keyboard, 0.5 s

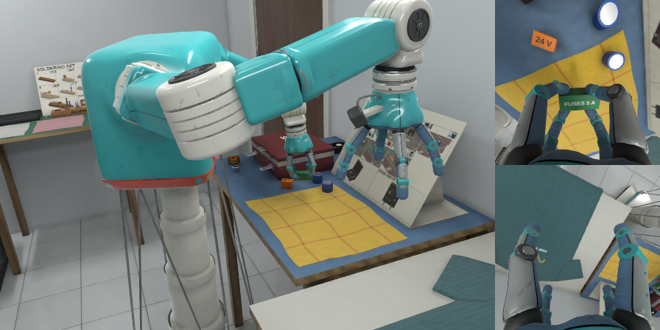R 196 276 620, 0 100 0, 5 0 100, 126, tips 0 -73 123, 72 0 123, 0 72 123, -72 0 123. L 126 535 1228, 10 99 0, 75 -8 65, 36, tips 0 24 123, 25 0 123, 0 -25 123, -25 0 123. Base. Camera 620, -3 37 93, 100 7 0

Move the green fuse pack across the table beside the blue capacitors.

L> a1 f53 s1 x14
